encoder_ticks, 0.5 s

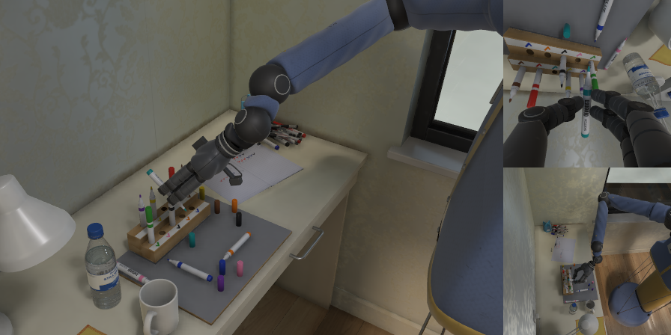R joints 67 48 -95 118 -32 -50 31, 765 -107 202, 64 24 -73, -20 97 14, 9, tips 0 -16 176, 15 15 178, -15 15 178. Torso joints 863. Base. Camera 151 670 922, 39 -74 -56, -88 -48 3
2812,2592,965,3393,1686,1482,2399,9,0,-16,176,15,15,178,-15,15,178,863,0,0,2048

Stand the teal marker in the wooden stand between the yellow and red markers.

2672,2622,1018,3413,2061,1378,2599,0,0,-12,175,15,12,176,-15,11,176,864,0,0,2048
